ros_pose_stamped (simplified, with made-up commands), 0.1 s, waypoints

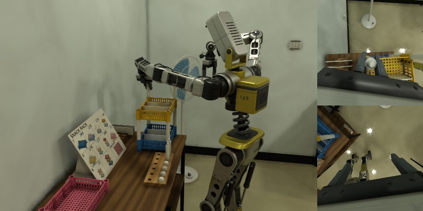R 377 -278 388, 0 0 -100, 0 -100 0, 110. L 635 50 336, 13 -46 -88, -96 -27 0, 22. Base. Camera -735 1477 867, 63 -71 -32, -74 -67 -1
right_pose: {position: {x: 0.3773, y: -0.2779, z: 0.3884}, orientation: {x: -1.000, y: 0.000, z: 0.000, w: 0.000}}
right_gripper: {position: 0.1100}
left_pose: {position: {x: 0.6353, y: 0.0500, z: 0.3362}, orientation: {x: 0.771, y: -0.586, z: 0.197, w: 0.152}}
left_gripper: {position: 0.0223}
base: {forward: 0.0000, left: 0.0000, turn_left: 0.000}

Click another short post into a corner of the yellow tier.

right_pose: {position: {x: 0.3778, y: -0.2773, z: 0.3884}, orientation: {x: -1.000, y: 0.000, z: 0.000, w: 0.000}}
left_pose: {position: {x: 0.6352, y: 0.0502, z: 0.3250}, orientation: {x: 0.771, y: -0.587, z: 0.195, w: 0.151}}
left_gripper: {position: 0.0000}
